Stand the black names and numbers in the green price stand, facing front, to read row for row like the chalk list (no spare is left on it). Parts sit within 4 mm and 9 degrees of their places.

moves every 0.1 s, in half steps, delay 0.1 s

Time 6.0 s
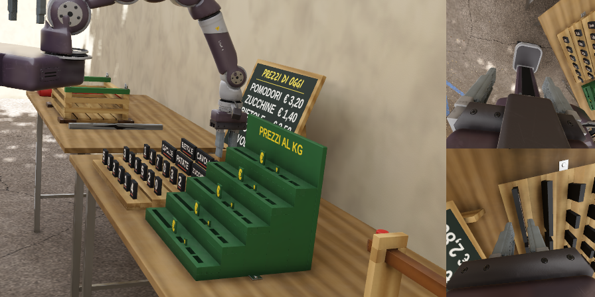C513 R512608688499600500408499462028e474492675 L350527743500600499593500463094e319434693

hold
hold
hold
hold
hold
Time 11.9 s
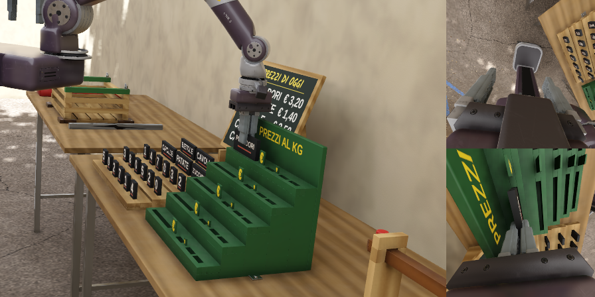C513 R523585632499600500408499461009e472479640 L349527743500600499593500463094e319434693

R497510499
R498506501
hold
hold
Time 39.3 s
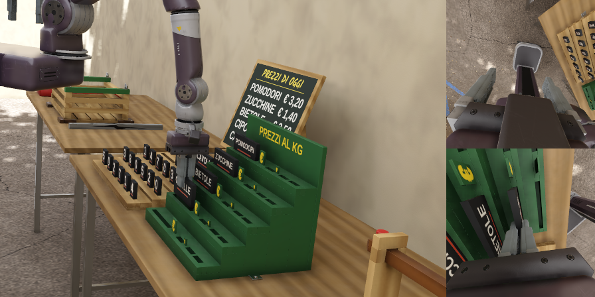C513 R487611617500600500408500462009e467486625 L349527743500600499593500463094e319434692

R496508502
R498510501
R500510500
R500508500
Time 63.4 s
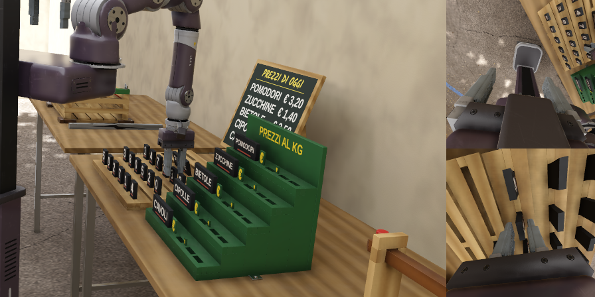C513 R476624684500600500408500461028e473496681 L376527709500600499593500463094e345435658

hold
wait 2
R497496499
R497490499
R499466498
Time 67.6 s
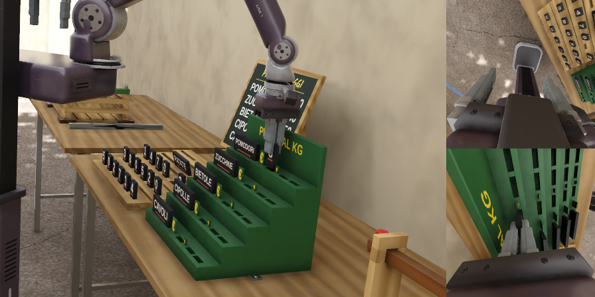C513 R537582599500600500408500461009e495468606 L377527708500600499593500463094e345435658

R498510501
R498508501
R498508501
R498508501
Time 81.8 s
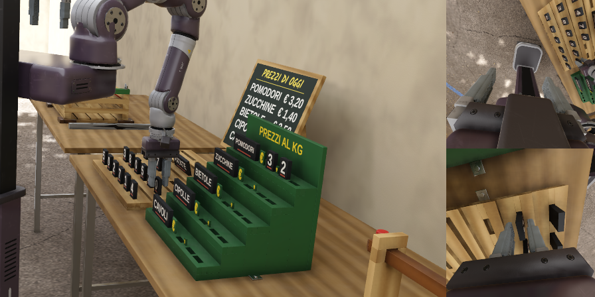C513 R467626662500600500408500461028e476499673 L376527709500600499593500463094e345436657

hold
hold
R497498497
R497498497500500500472
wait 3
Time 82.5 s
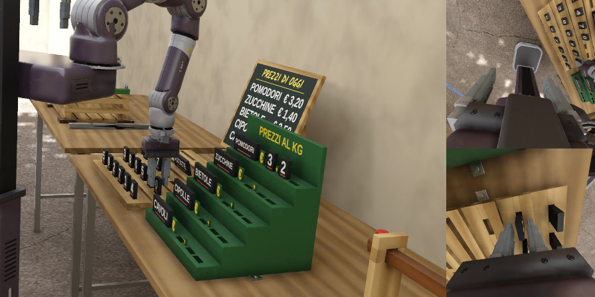C513 R467626662500600500408500461028e476499673 L376527709500600499593500463094e345436657

hold
hold
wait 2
R499496498
R497492499
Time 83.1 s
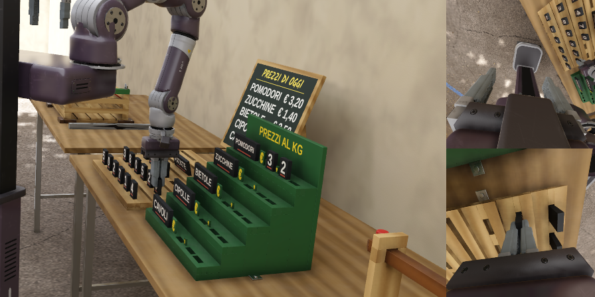C513 R467626662500600500408500461009e476499673 L376527709500600499593500463094e345436657

R497472499
R498440496
R498414496
R498398495
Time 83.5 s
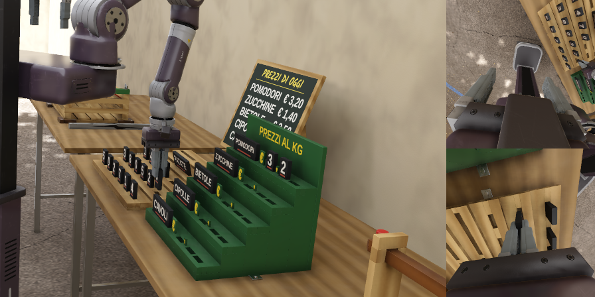C513 R467616662500600500408500461009e475492672 L377527709500600499593500463094e345436658

R498390495
R499386494
R500388489
R501386487
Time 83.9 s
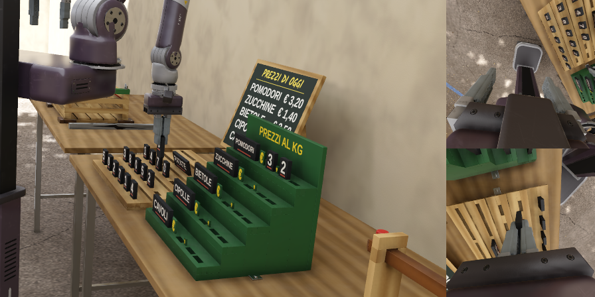C513 R467593661501600500408501461009e468468663 L376527709500600499593500463094e345436658

R504390480
R507392473e432416399 Le500498500
R512406459e430440393 Le500496500
R518428443e444460409
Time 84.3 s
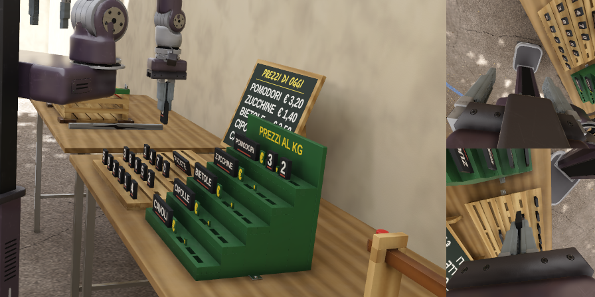C513 R469569656501600500408501461009e455446644 L376527709500600499593500463094e345436658

R526454422e468474429
R535476407e487486447
R539488397e502494455
R538492395e506496460
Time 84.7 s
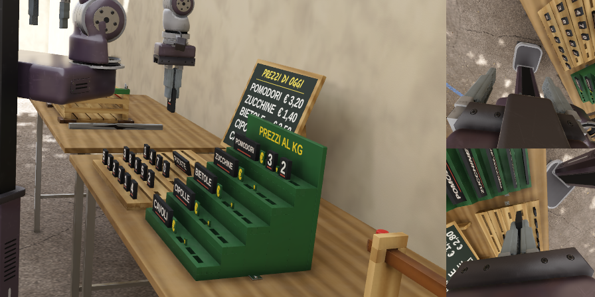C513 R475560639500600501408500461009e447440627 L376527708500600499593500463094e345435658

R539492392e511498462
R542492393e517502464
R545492396e523504463
R552490397
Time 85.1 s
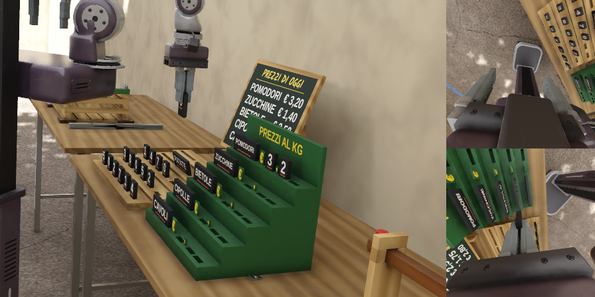C513 R484559617500600502408500461009e449440618 L376527708500600499593500463094e345435658

R559490403
R567490406
R574490416
R584488423
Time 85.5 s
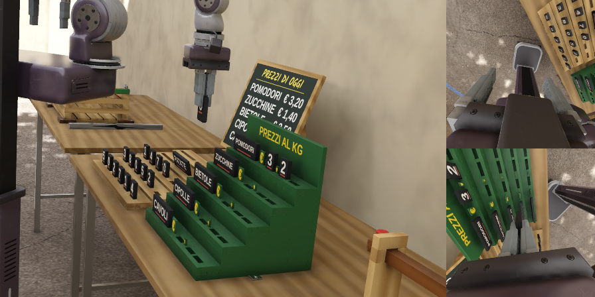C513 R497557596499600501408500461009e457442610 L376527708500600499593500463094e345435658

R591488430
R595490439
R602490449
R604490459
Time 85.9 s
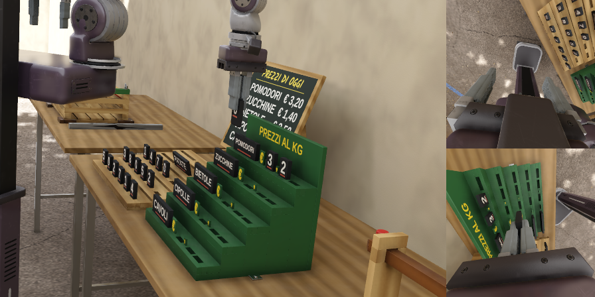C513 R517555582499600500408499461009e468448602 L376527708500600499593500463094e345435658

R607496469
R606504476
R594530484
R568568489
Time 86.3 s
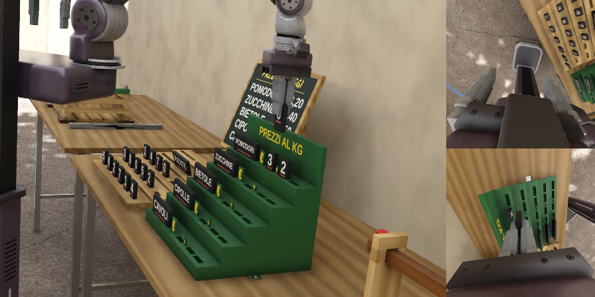C513 R539556575499600500408499462009e483459597 L377527708500600499593500463094e345435658

R543592494
R523598496
R508582499
R502558499
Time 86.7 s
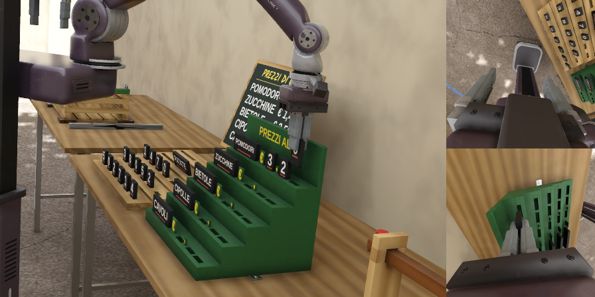C513 R547575574499600500408499461009e494474594 L377527708500600499593500463094e345435658

R498532501
hold
R498500501
hold
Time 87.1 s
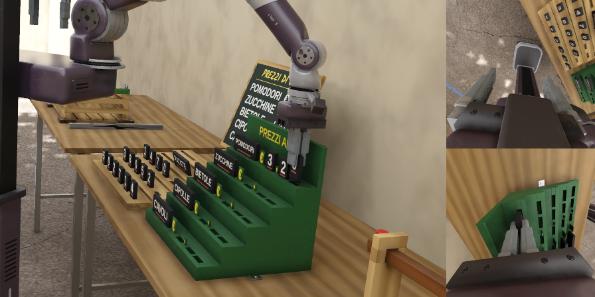C513 R548581574500600500408500461009e496479593 L376527708500600499593500463094e345435658

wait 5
R497500503
R497504503
R496508502
R496510502
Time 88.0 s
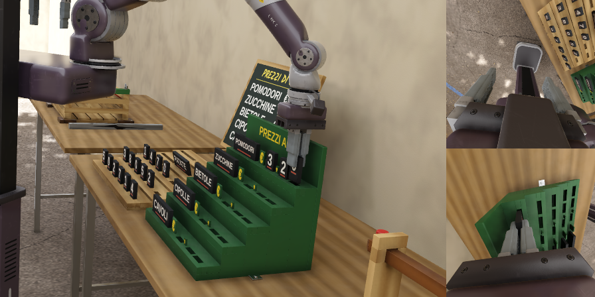C513 R547582574500600500408500462009e497479593 L376527708500600499593500463094e345435658

R498510501
R498510501
R498510501
R498508501
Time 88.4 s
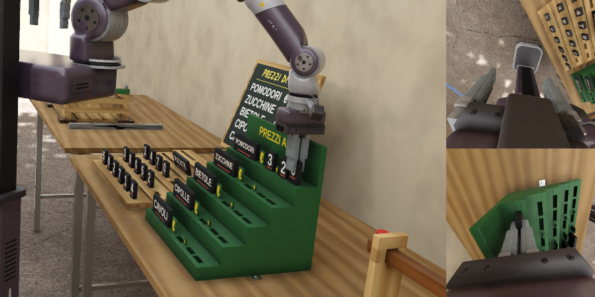C513 R547585574500600500408500461009e497481593 L376527708500600499593500463094e345435658

R498508501
R498506501
hold
hold
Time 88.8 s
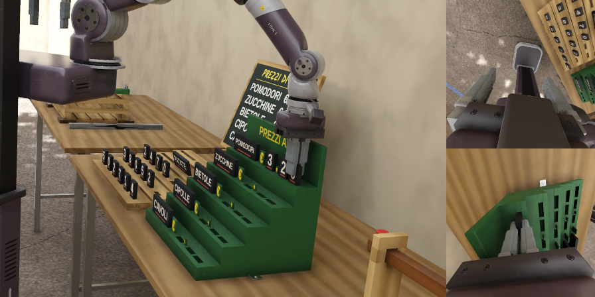C513 R547587574500600500408500462009e498483593 L376527708500600499593500463094e345435658

R498500501500500500519
hold
hold
hold
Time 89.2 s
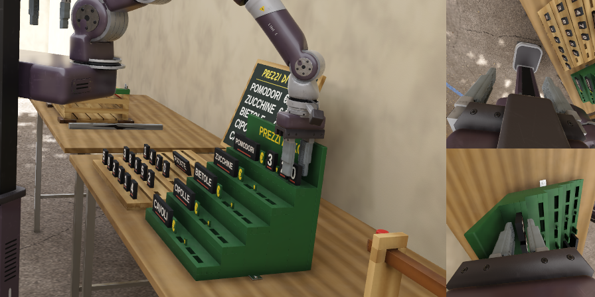C513 R547587574500600500408500462028e498483593 L376527708500600499593500463094e345435658

R496496502
R496494502
R498480501
R498454501
